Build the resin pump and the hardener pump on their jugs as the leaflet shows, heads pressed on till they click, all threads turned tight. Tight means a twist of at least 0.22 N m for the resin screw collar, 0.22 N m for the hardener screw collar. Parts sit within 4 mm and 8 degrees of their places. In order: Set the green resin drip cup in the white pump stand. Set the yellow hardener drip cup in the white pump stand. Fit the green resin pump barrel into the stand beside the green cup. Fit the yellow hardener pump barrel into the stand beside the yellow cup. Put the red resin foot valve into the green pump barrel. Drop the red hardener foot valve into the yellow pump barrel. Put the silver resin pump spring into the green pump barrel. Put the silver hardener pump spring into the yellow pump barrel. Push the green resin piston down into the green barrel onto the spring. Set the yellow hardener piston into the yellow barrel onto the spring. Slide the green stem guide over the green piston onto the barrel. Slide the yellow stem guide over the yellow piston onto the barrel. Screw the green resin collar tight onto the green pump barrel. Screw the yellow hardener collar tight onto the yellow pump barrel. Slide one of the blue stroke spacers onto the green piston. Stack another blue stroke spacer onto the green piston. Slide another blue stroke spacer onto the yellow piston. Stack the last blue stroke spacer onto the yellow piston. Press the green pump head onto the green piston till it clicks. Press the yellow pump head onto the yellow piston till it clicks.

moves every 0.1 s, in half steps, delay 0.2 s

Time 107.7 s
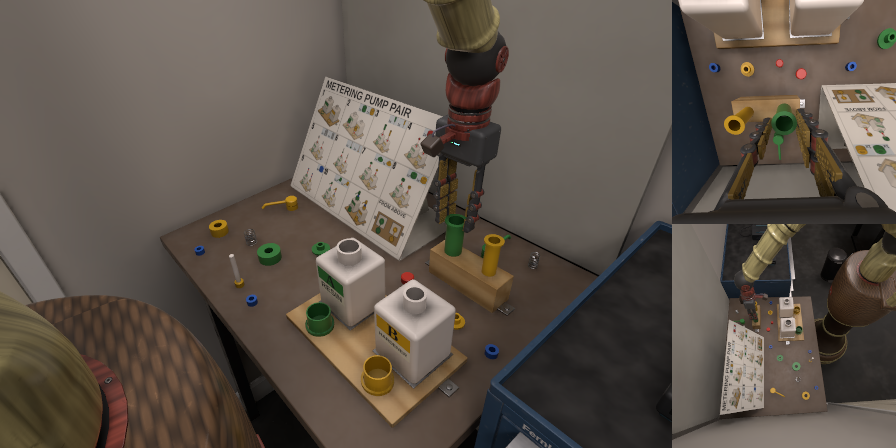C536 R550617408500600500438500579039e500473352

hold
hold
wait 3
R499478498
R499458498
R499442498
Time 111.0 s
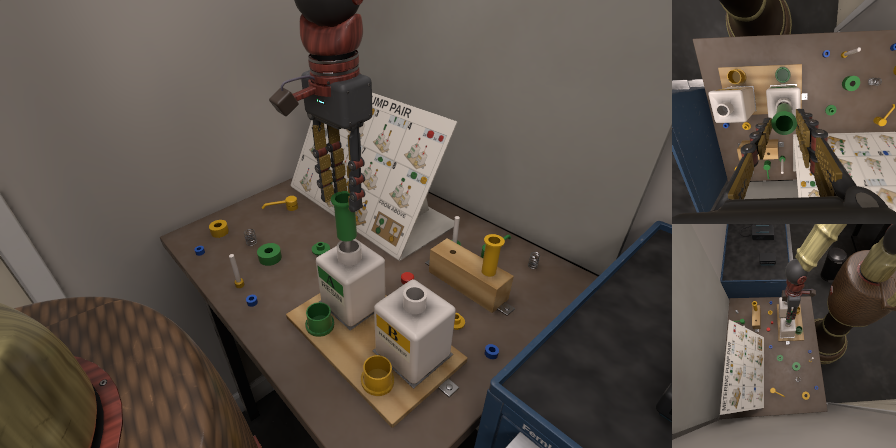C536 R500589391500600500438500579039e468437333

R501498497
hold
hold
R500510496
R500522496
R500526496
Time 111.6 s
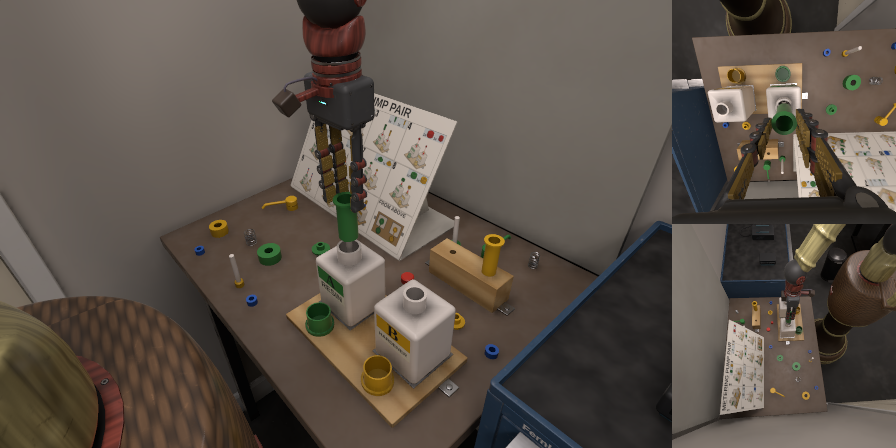C536 R501590391500600500438500579039e468438334

R499518498
R498514497
R498510497
R500504496
hold
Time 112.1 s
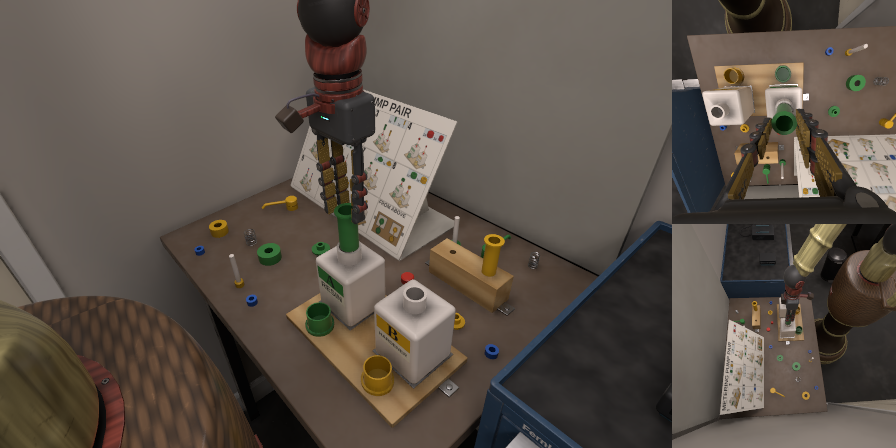C536 R501596391500600500438500579039e470441337

hold
R499496498
hold
hold
hold
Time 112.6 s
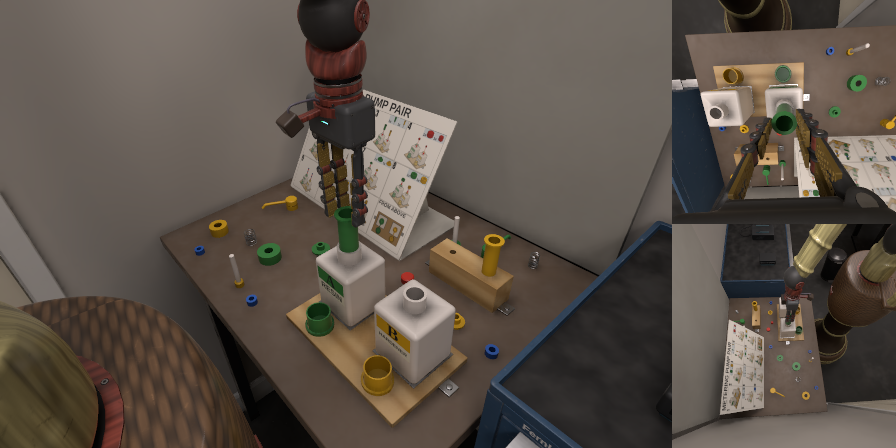C536 R501596391500600500438500579039e470441337

R497494495
hold
hold
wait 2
R499518498
R499538498
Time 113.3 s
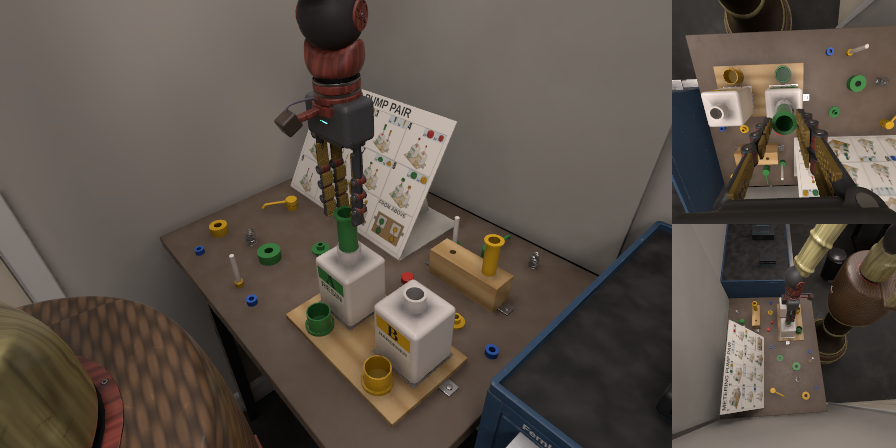C536 R500596391500600501438500579039e470441337

R498556497
R501558497500500500500
R500550496
R501534497
R499514498
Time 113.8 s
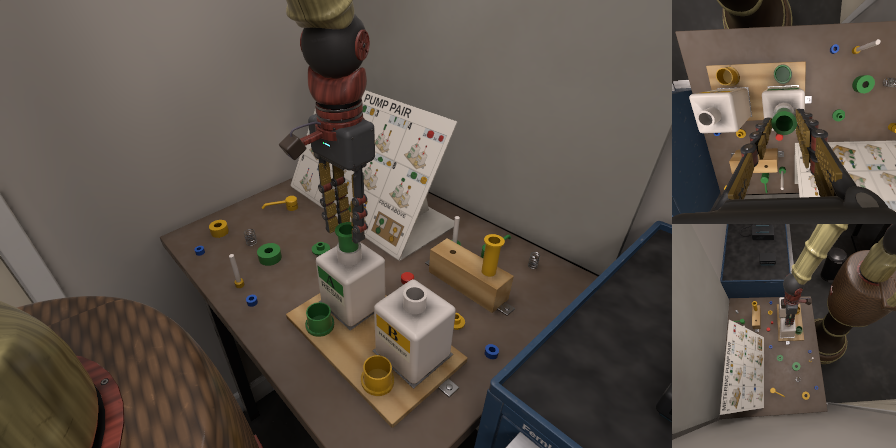C536 R500608391500600499438500579039e474449344

R498502497
hold
hold
hold
R501498497500500500514
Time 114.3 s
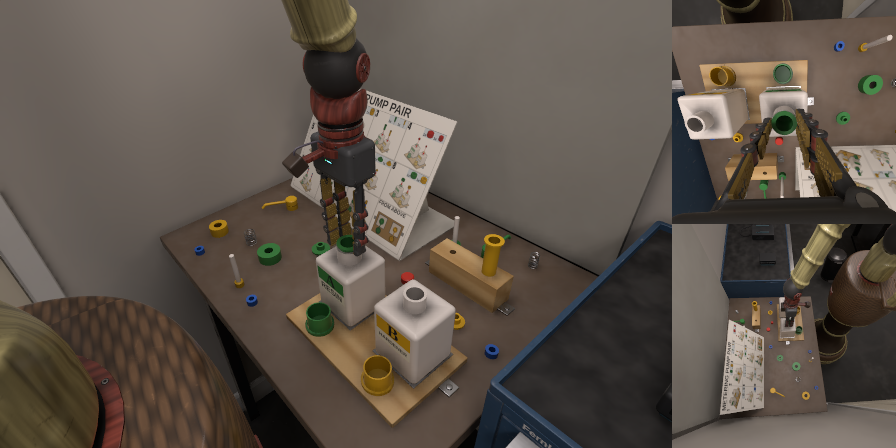C536 R500611391500600500438500579039e474451345

hold
hold
hold
hold
R498496497
hold
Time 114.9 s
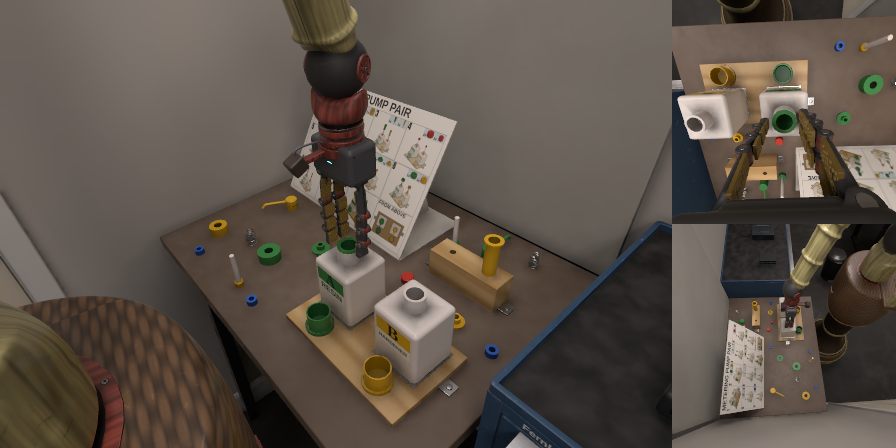C536 R501612391500600500438500579053e474451345

hold
hold
R510480496500500500497
R525464498
R559464500
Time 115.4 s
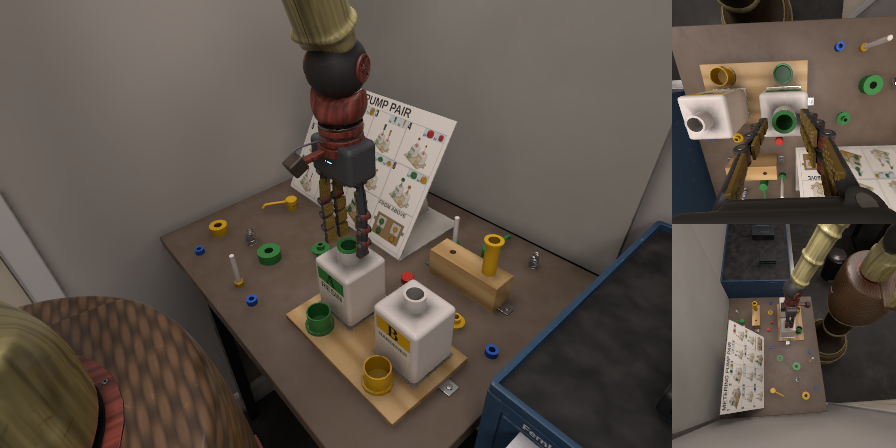C536 R501611391500600500438500579053e474450344

R588478501
R610490502500500500497
R615494503
R615496503
R613494502
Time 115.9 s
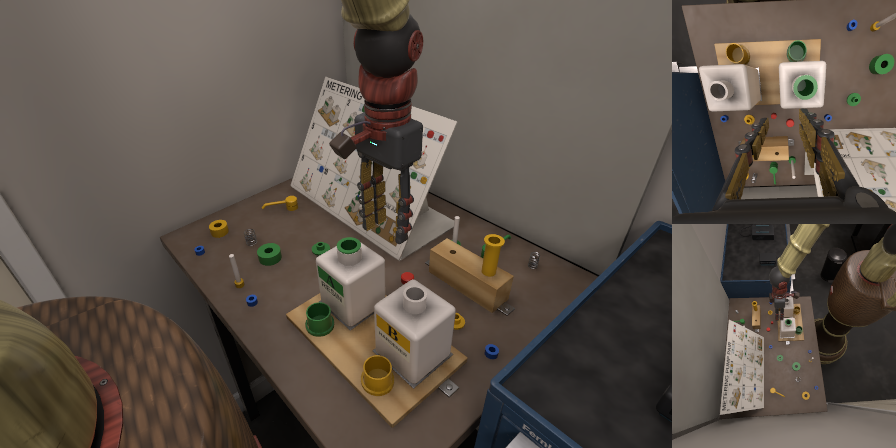C536 R523606392499600500438500579050e485452342

R613492502
R612494501
R610498502
R600504501
R574512501
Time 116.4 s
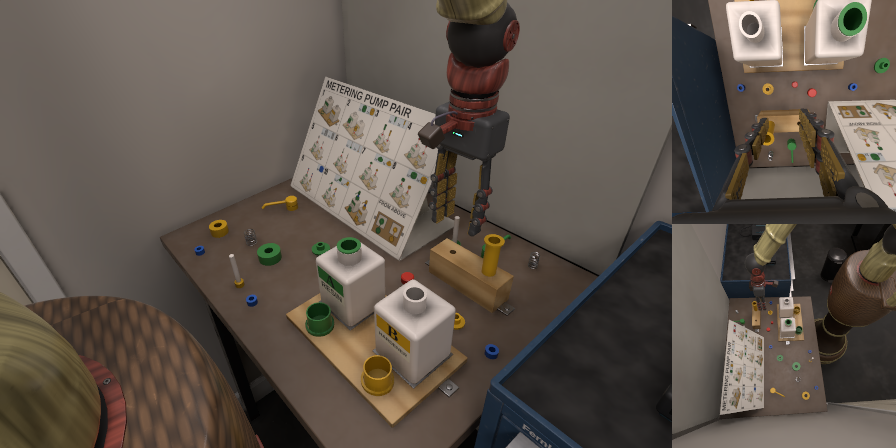C536 R551606392499600500438500579050e499460341

R541518498
R515512498
hold
hold
hold
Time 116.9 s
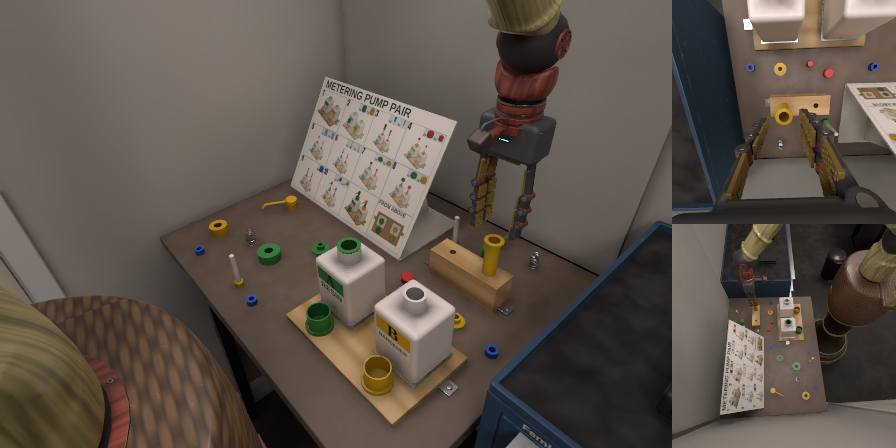C536 R562609393500600500438500579050e505466342

hold
R501516497
R498534497
R497542495
R498530497
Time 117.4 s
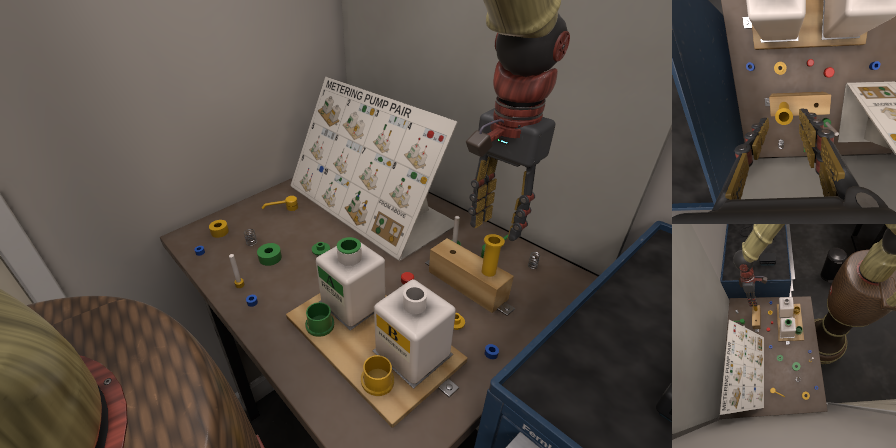C536 R562612393500600500438500579050e506468343

R501512497
R498502497
hold
R498496497502500499478
hold
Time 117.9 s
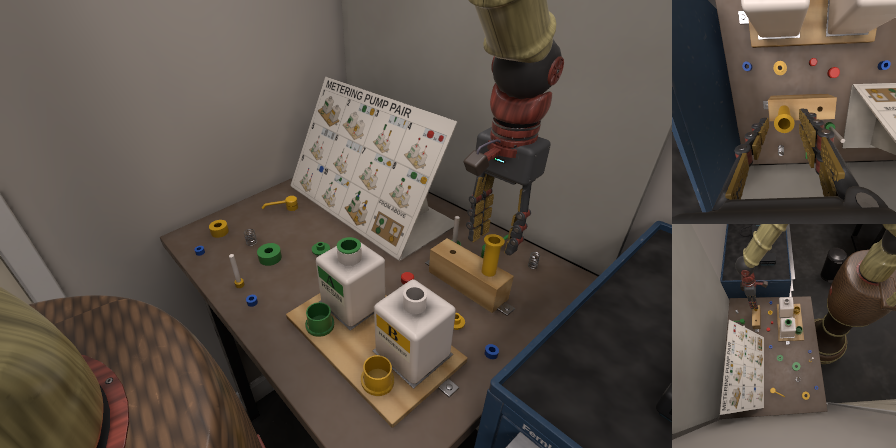C536 R562617393500600500438500579050e507471343

hold
hold
hold
hold
hold
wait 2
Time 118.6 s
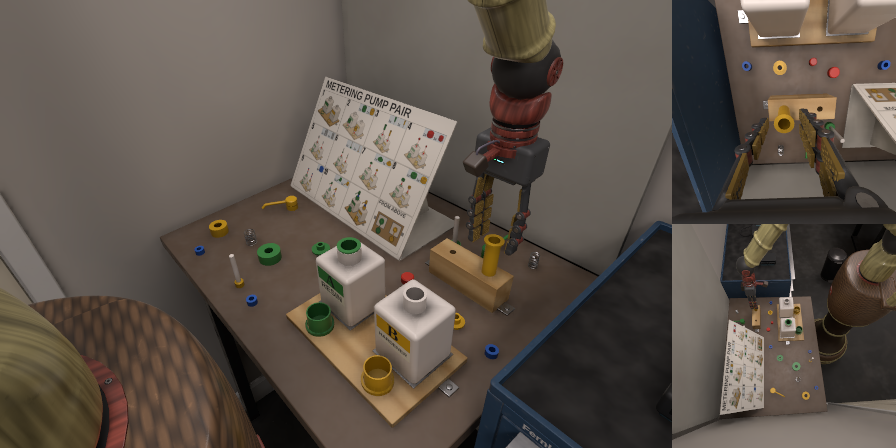C536 R562617393501600500438500579048e507471343

hold
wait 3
R499496498500500500496
hold
hold
hold
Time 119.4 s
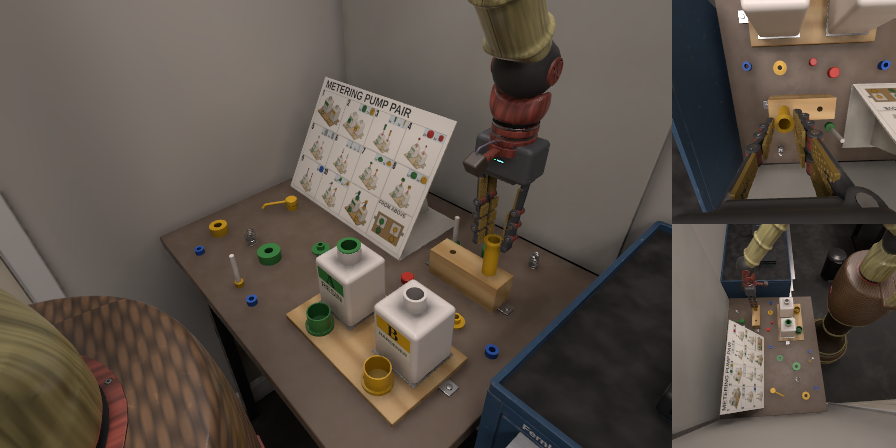C536 R562617393500600500438500579030e507471343

hold
hold
hold
R500480496
R500460496
R499444498
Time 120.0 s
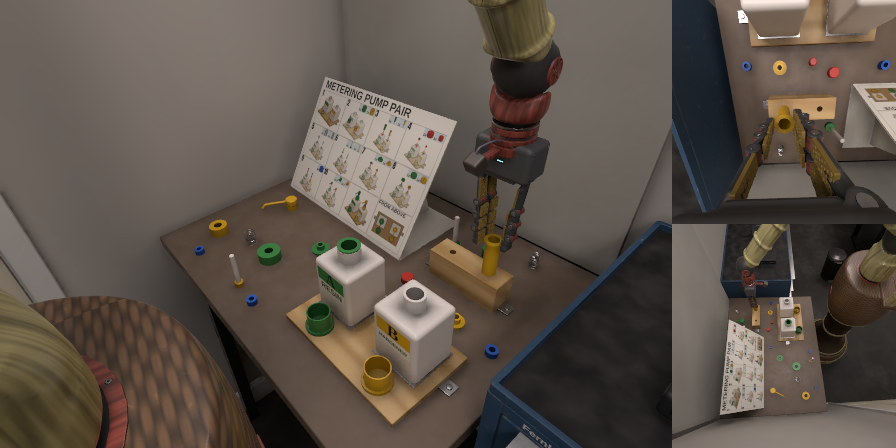C536 R562616393500600500438500579030e507470343

R498442497
R498442497
R497440495
R478438481
R457438461
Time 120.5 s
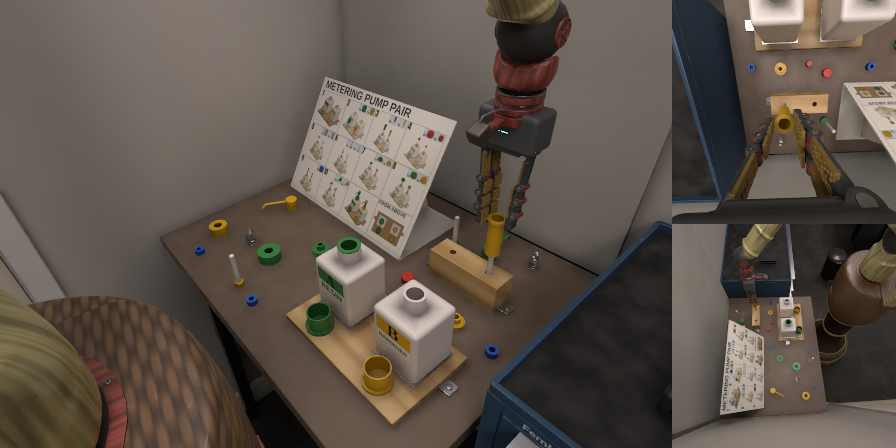C536 R562603393501600500438500579030e503462340

R434442444
R425446436
R421450434
R423452435
R423452435
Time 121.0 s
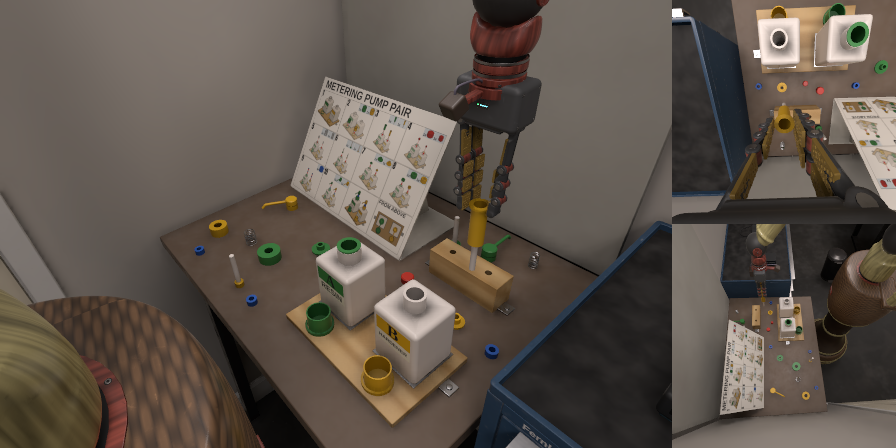C536 R547589380501600501438500579030e491445329

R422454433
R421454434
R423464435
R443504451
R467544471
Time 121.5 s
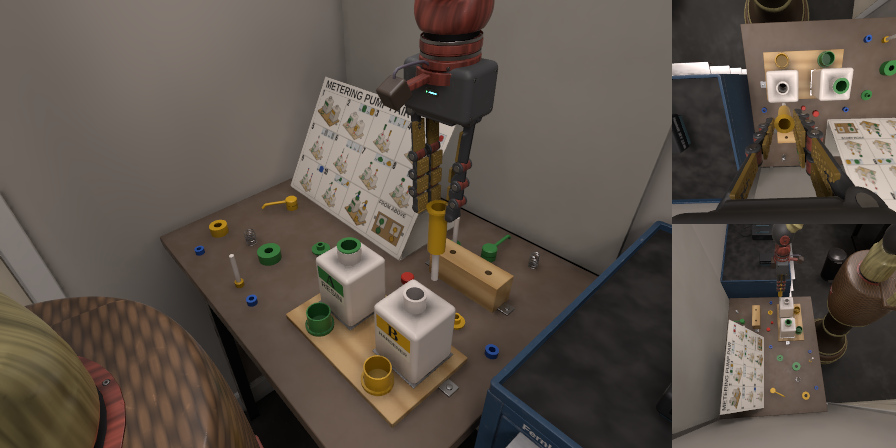C536 R528579365501600501438500579030e475431316

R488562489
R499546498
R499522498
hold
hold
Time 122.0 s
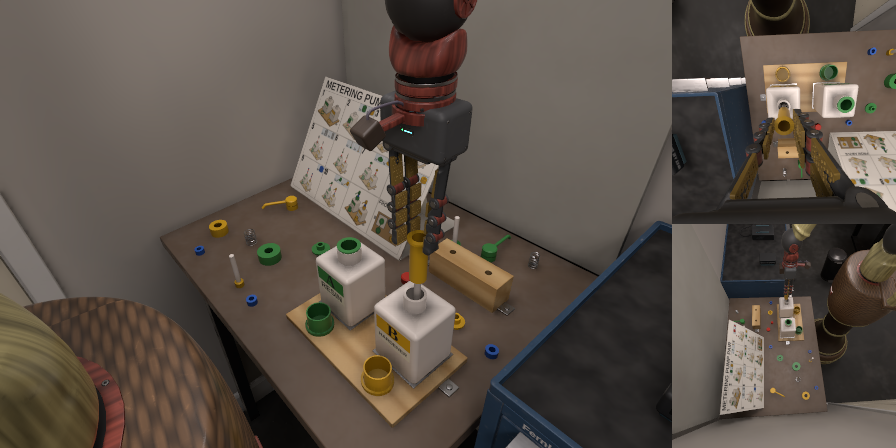C536 R524590362500600500438500579029e478435319

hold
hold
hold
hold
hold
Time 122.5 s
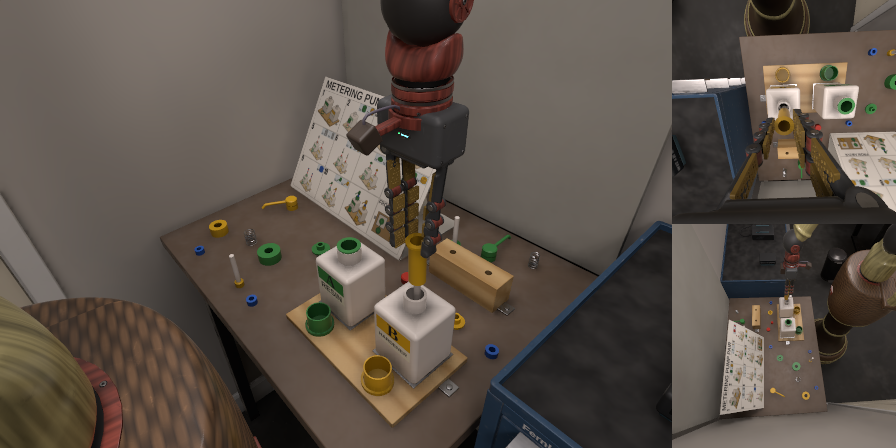C536 R523589361500600500438500579029e478435319

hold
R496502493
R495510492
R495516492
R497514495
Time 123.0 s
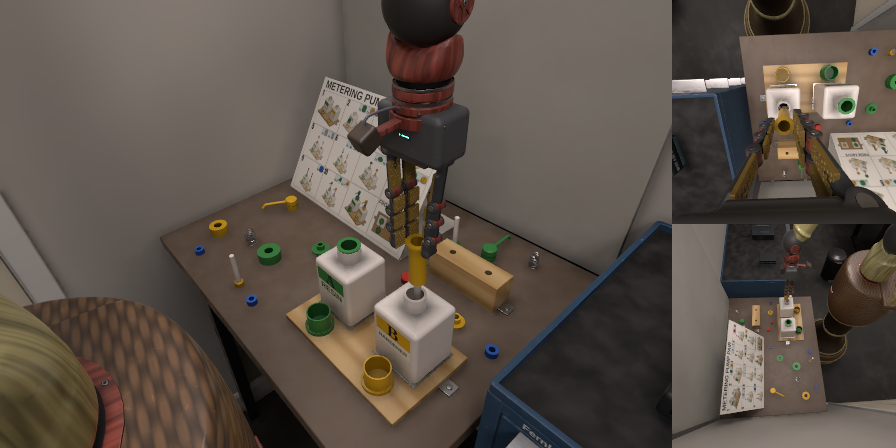C536 R523590361500600500438500579029e478435319

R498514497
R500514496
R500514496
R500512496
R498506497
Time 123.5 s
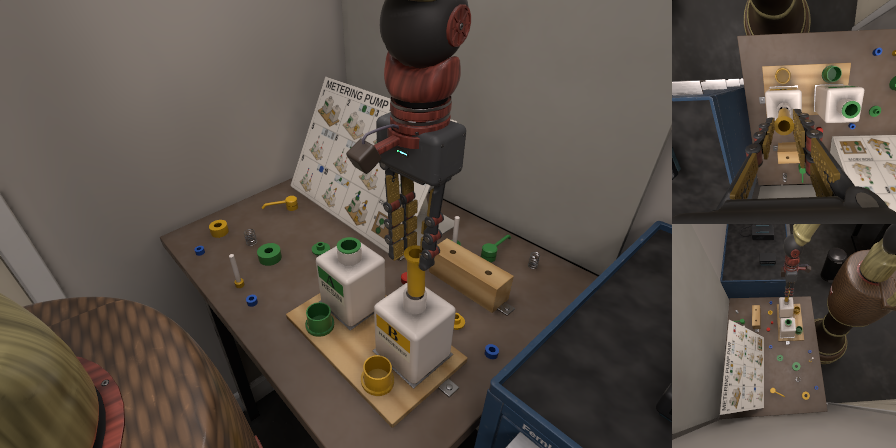C536 R523595360500600500438500579030e480438321

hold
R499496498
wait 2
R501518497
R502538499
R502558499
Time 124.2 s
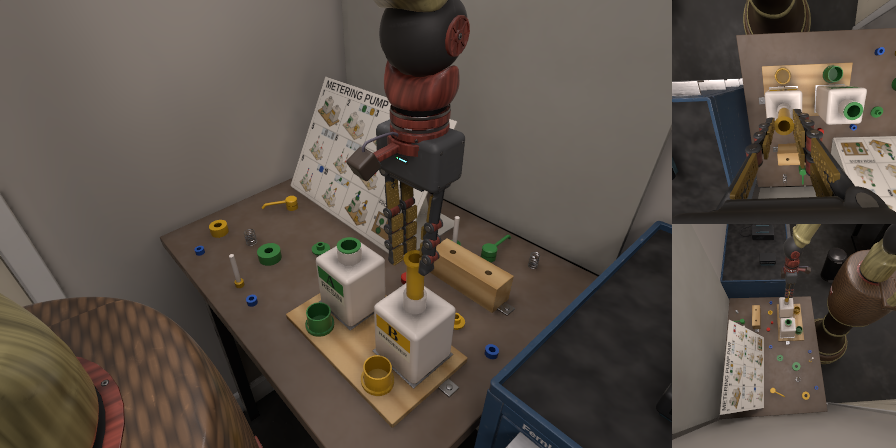C536 R523596360500600500438500579029e481439322

R502558499
R501550497
R498534497
R498514497
hold
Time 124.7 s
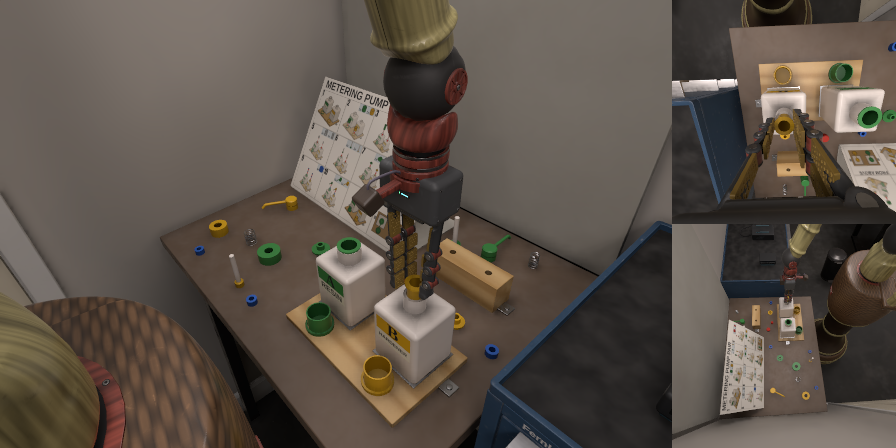C536 R523610361500600500438500579030e488447328

R501498497
hold
hold
hold
R499498498500500500515
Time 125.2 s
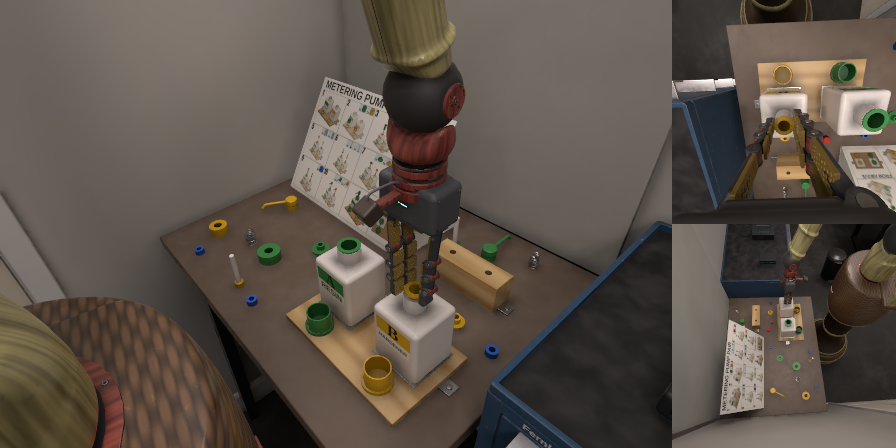C536 R523611361500600500438500579029e488448328

hold
hold
hold
hold
hold
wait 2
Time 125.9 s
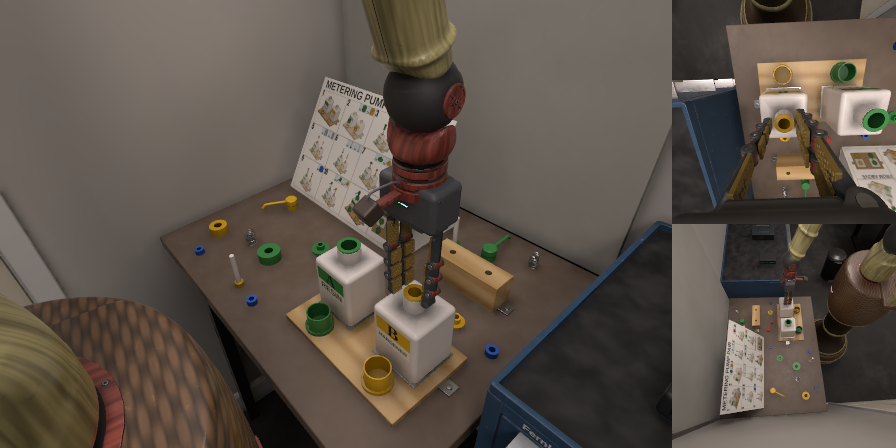C536 R523612361500600500438500579045e488448328

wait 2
R504478502
R511464514
R529474543
R541502569
R544528588
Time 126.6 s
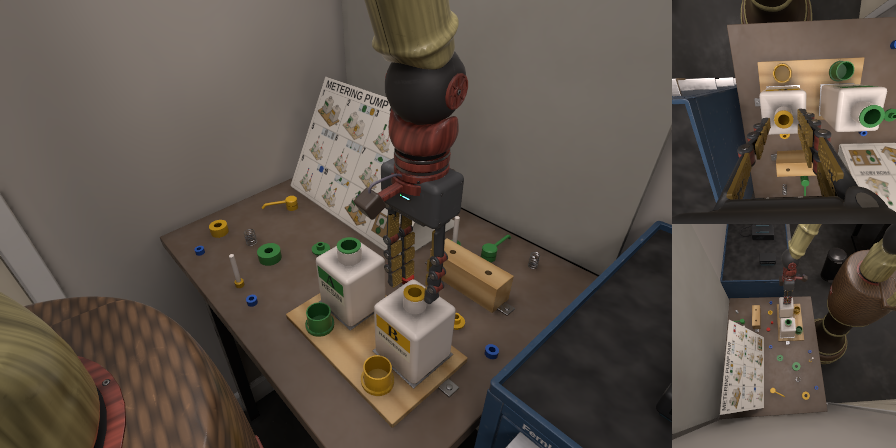C536 R525607363500600500438500579045e487447328

R536542595
R517550595
R502552593
R488556590
R479562584
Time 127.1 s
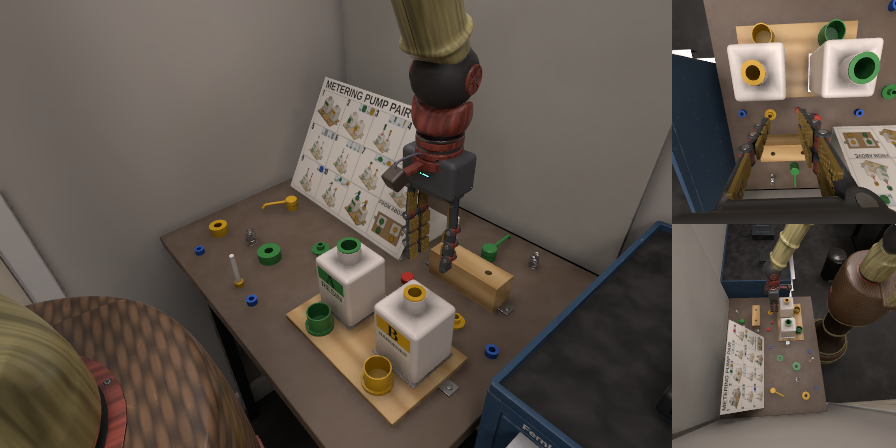C536 R533617386500600499438501579045e493461344

R476570572
R479574556
R482564532
R490546511
R496520500
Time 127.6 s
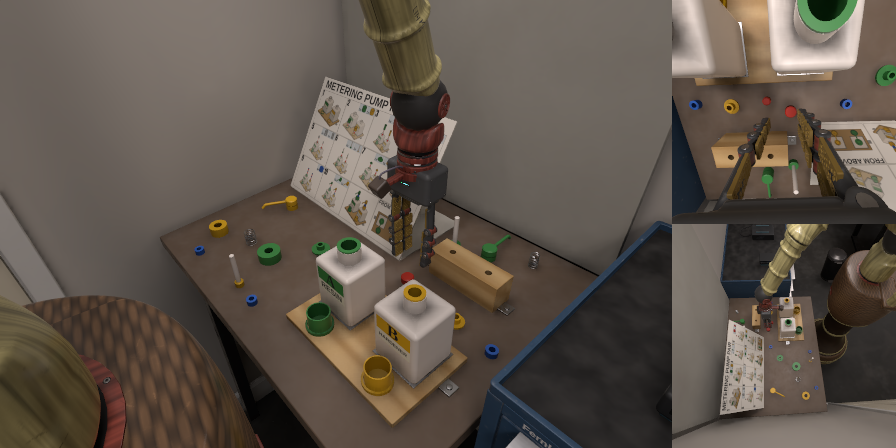C536 R529634405500600499438501579045e493479357

hold
hold
R498496497
hold
R498504497
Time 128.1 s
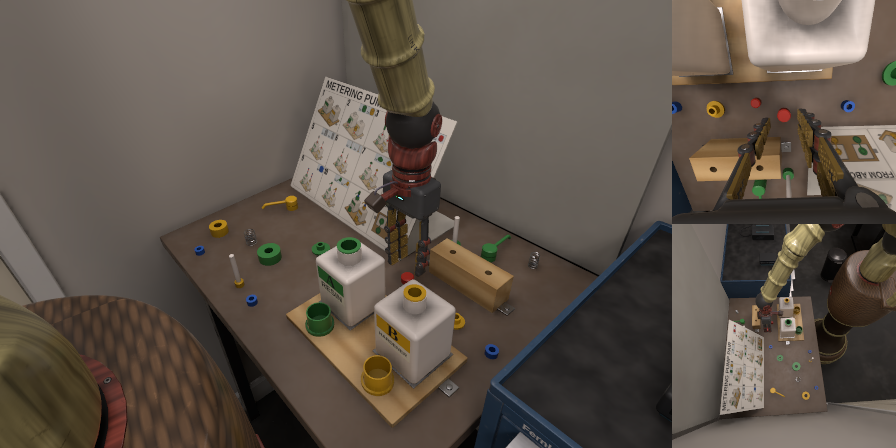C536 R528639406500600500438500579045e494481358

R498516497
R498526497
R498528497
R500526496500500500476
R501522497
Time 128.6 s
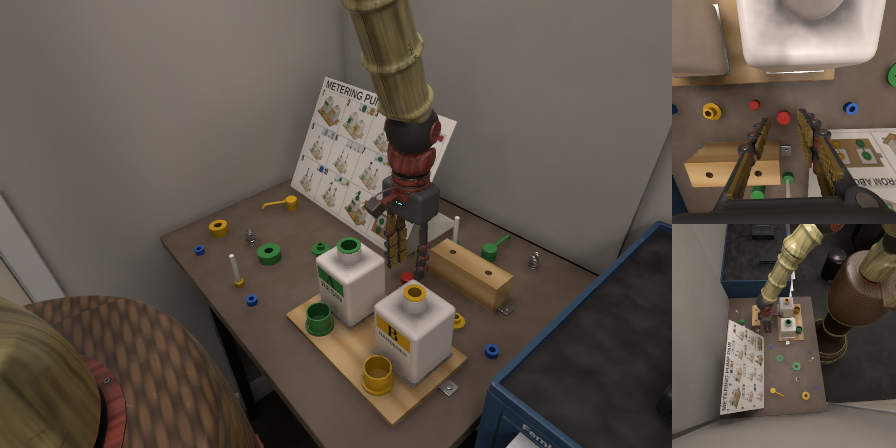C536 R528643406500600500438500579045e494485360

R501512497
R498504497
hold
R499496498
hold
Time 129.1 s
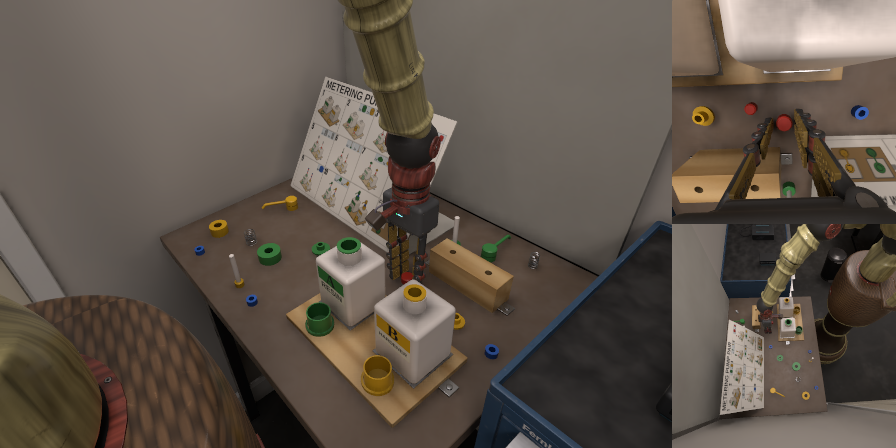C536 R528648405500600500438500579026e495488360

hold
R499496498500500500496
hold
hold
R500474496
R500450496
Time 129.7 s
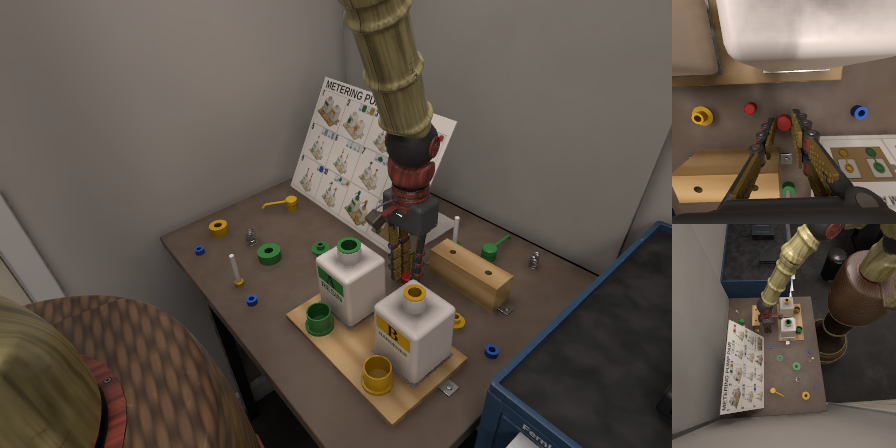C536 R528648406500600500438500579024e495488361

R498416497
R491398494
R489384493
R483384487
R472388482
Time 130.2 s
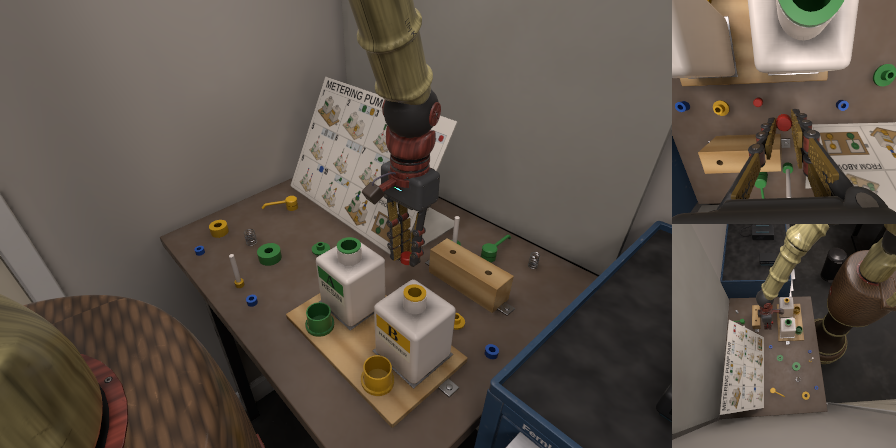C536 R527628405501600500438500579024e491472355

R459394476
R438412466
R422434455
R409460446
R411478449
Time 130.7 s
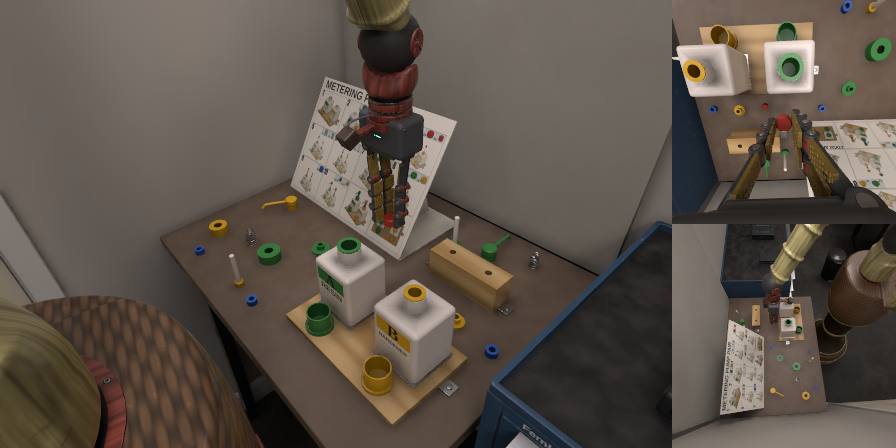C536 R515605399501600500438500579024e479452344

R432500460
R459512476
R483514487
hold
hold
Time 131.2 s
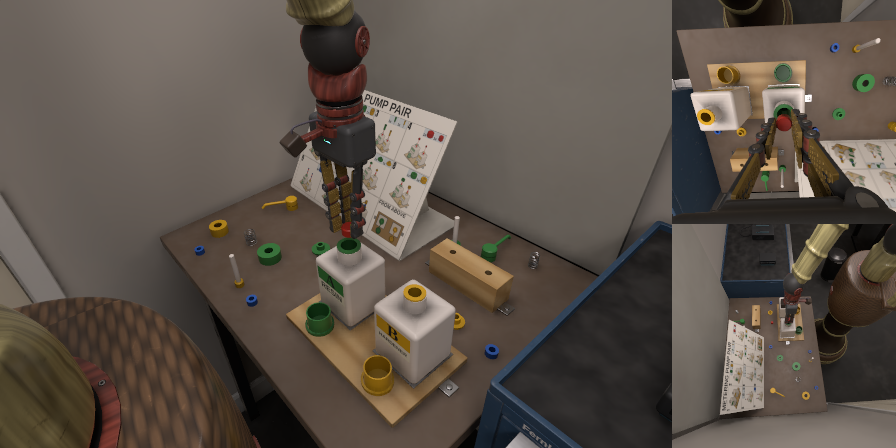C536 R500605391500600500438500579024e472447341

hold
hold
hold
R499506498
R501516497
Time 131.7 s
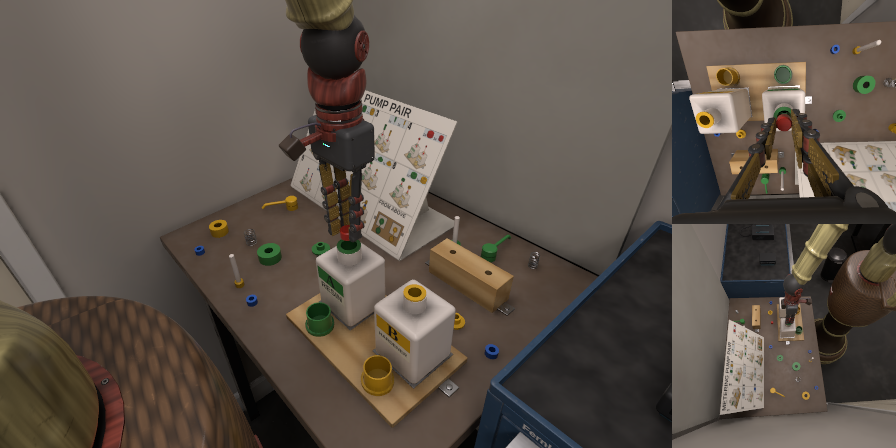C536 R500605391500600500438500579024e472447341

R501520497
R501516497
R498510497
R498508497
R498506497
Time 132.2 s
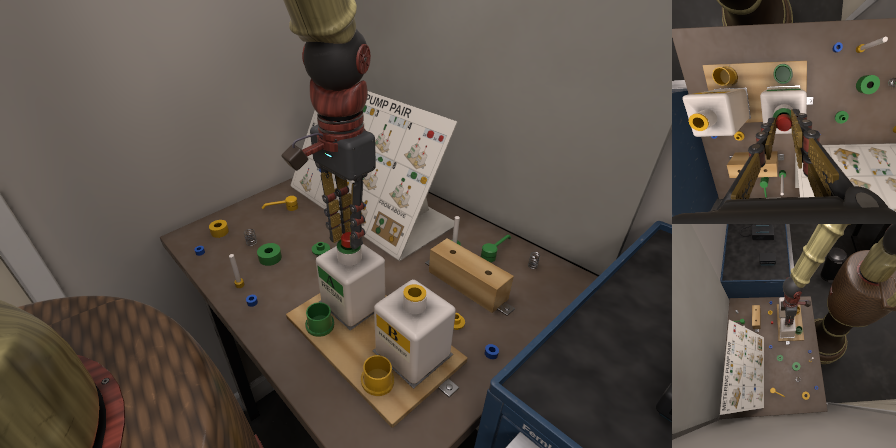C536 R500609391500600500438500579024e473450343

R498506497
hold
hold
hold
R501500497500500500514
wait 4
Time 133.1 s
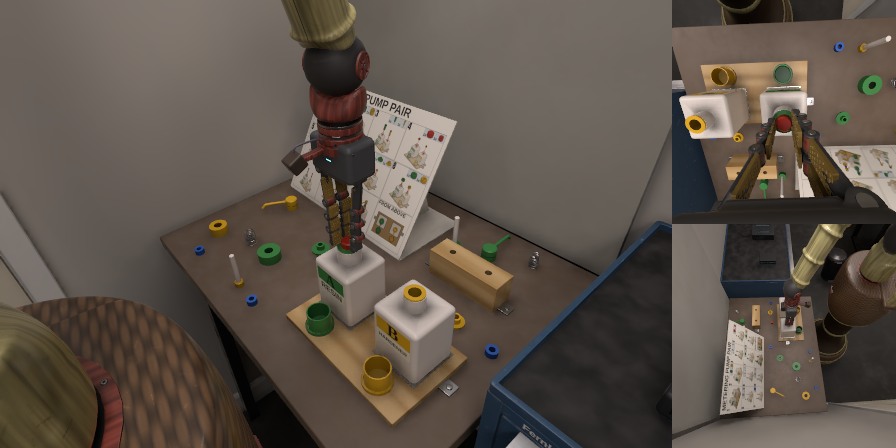C536 R500611391500600500438500579024e474451344

hold
hold
hold
hold
hold
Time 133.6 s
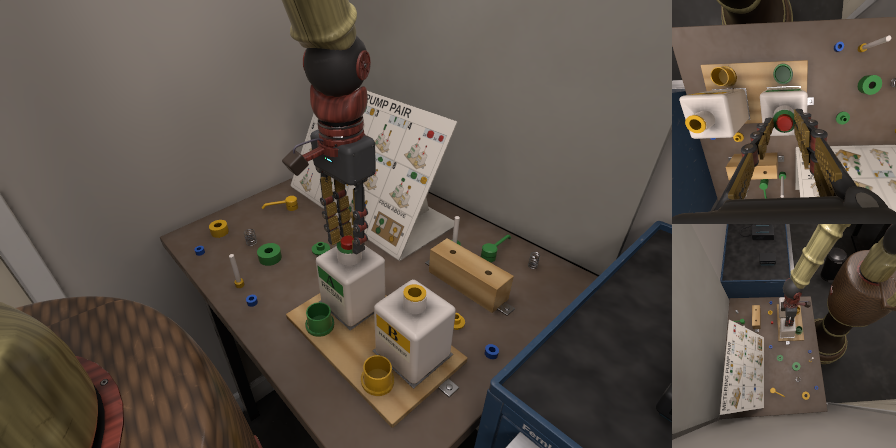C536 R501611391500600500438500579038e474451344

R500484500502500499497
R508470505
R531474523
R558492537
R583514538
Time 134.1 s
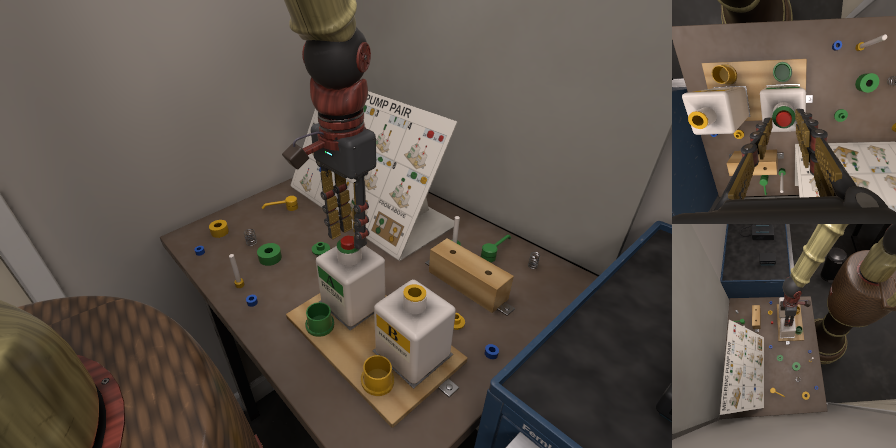C536 R503607393501600500438500579035e474449343

R590528523
R586544498
R573556478
R556570465
R543580466
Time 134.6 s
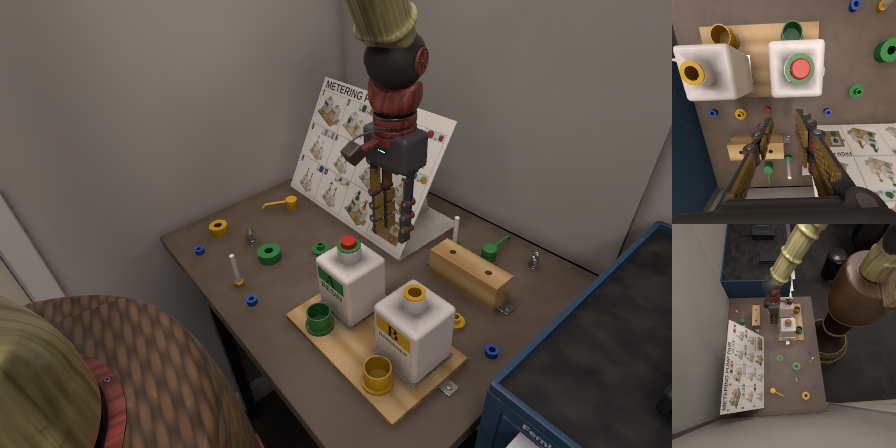C536 R524616397500600500438500579035e487460347

R526586474
R515582483
R506562491
R501542494
R500518496
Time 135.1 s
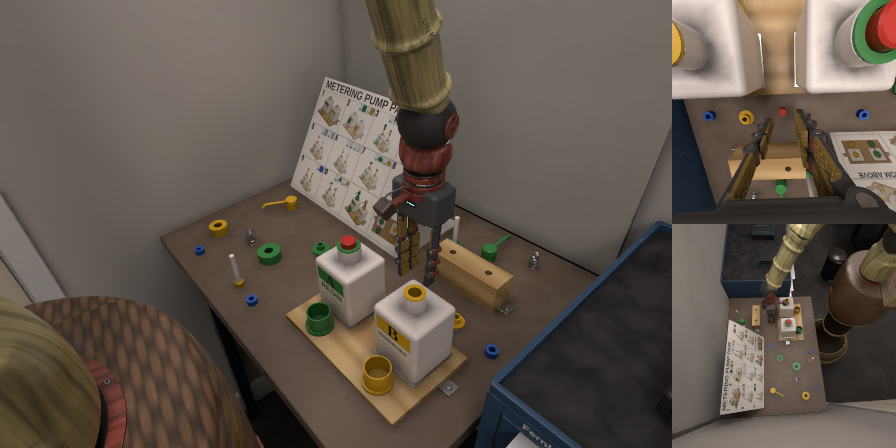C536 R531636392500600500438500579035e496475351

hold
hold
hold
hold
R499510498
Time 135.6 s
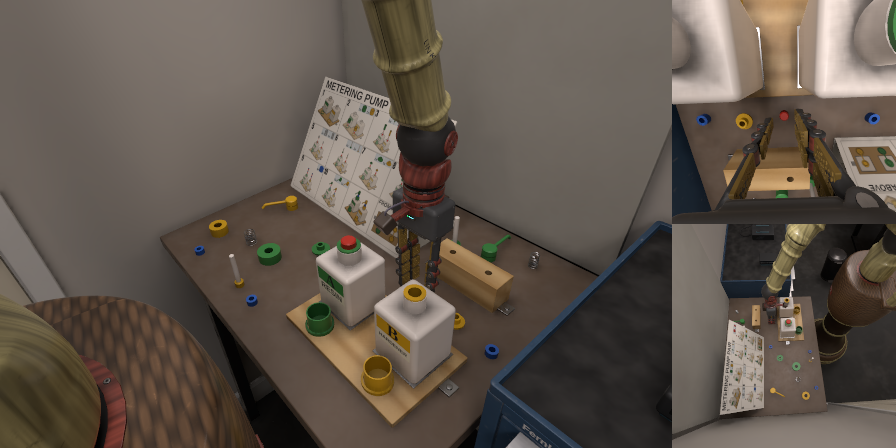C536 R531639391500600500438500579035e497477352

R499522498
R498530497
R499528498500500500478
R498524497
R498518497
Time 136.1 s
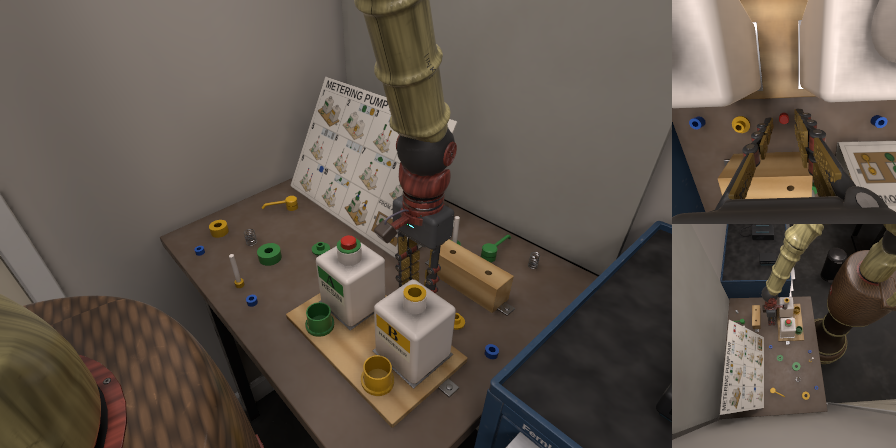C536 R531645392500600500438500579035e498482353

R499508498
hold
hold
hold
hold
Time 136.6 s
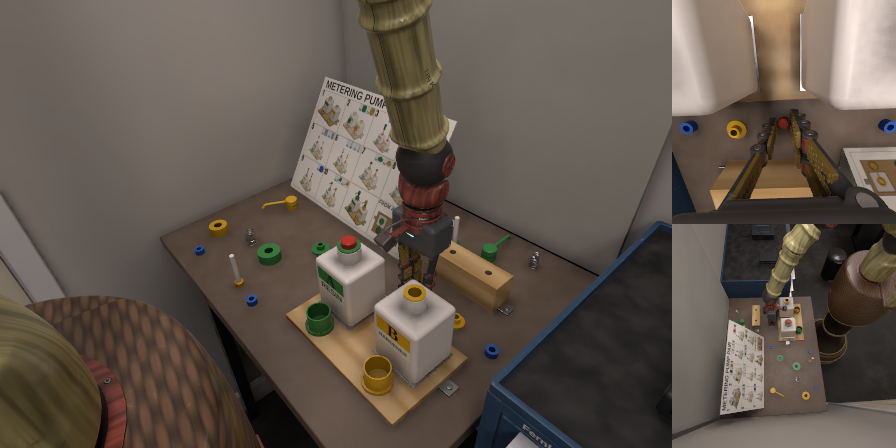C536 R531648392500600500438500579017e499485354

hold
R500496496500500500496
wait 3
R499476498
R499454498
R500422496
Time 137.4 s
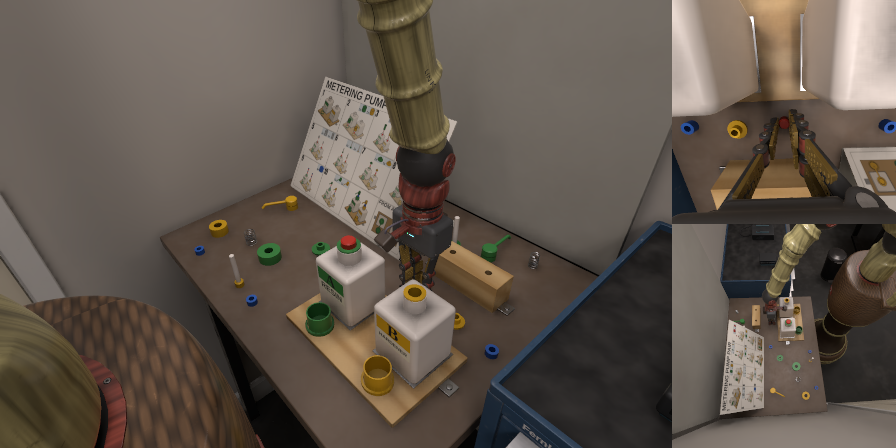C536 R531647391500600500438500579016e499484354

R495406489
R495392482
R493392474
R492394460
R488402444
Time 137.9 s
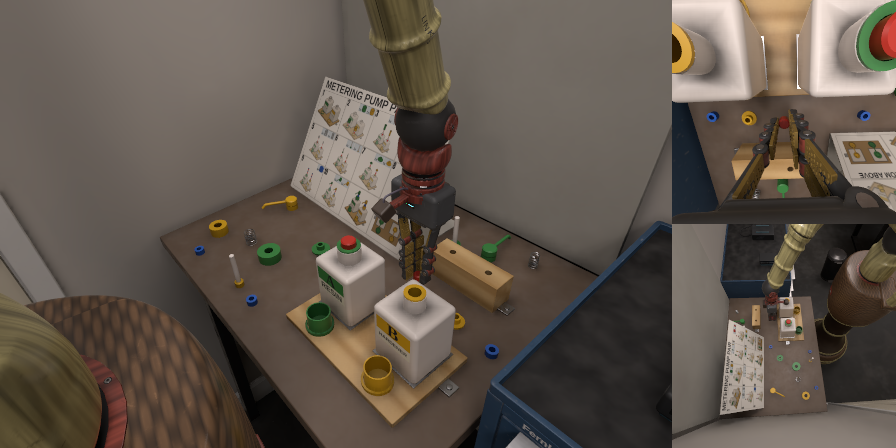C536 R530627389501600500438500579016e493465346

R484420425
R480436411
R478452405
R481462410
R485484431
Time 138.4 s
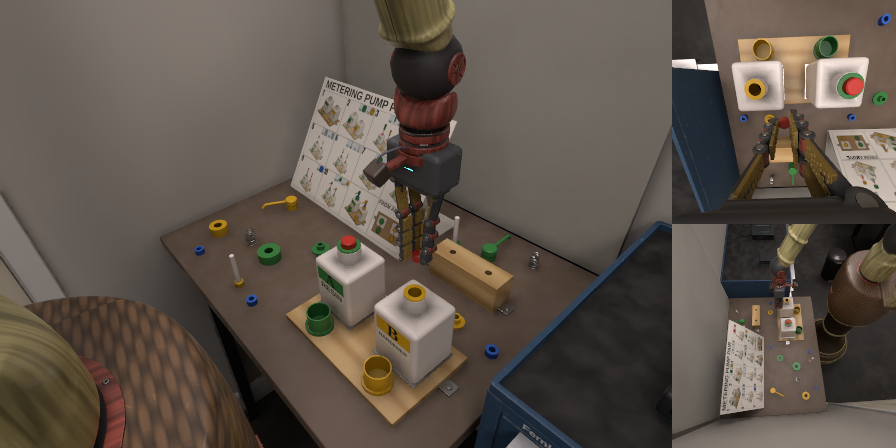C536 R526607373501600501438500579016e486447330

R491504456
R496510479
hold
hold
hold
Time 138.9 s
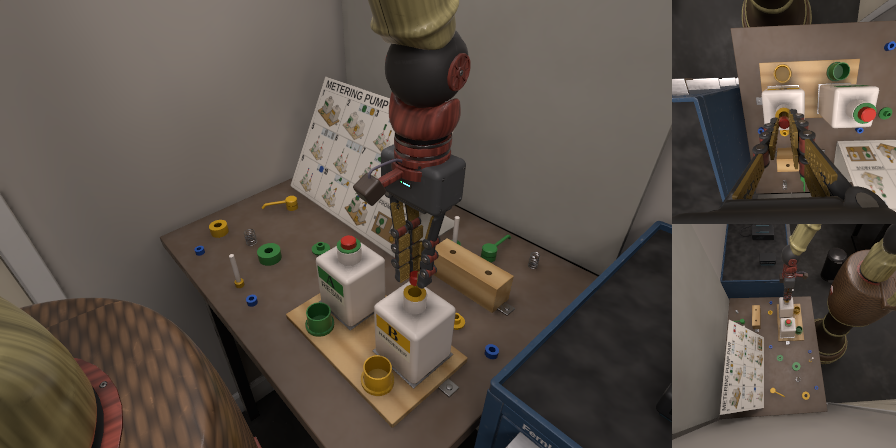C536 R524605361500600500438500579016e485444325

hold
hold
R498508497
R498516497
R498520497
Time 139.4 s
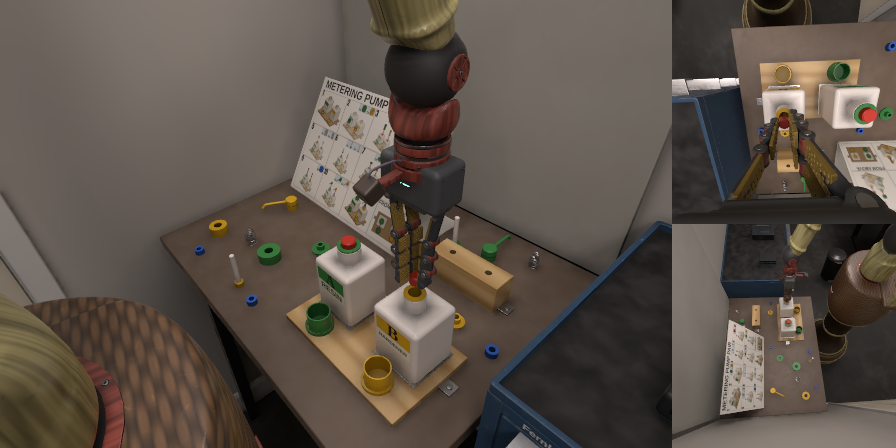C536 R524605361500600500438500579016e485445326

R501516497
R501512497
R501508497
R498506497
R498506497
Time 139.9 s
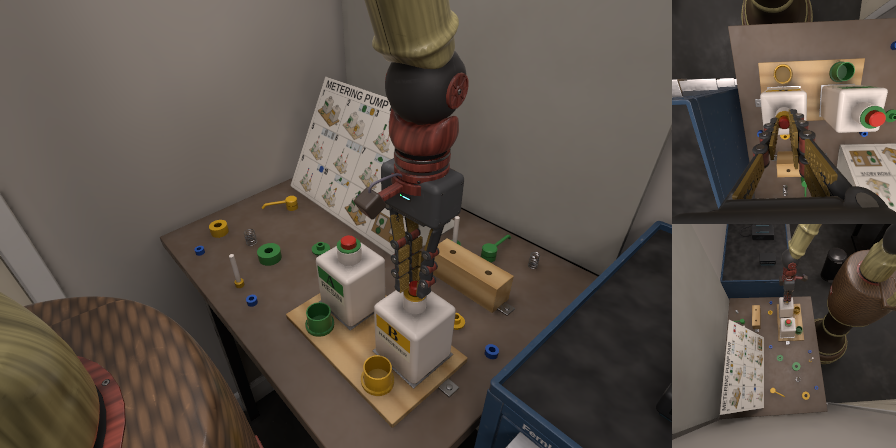C536 R524610361500600500438500579016e488448327

hold
hold
hold
R498500497500500500514
hold
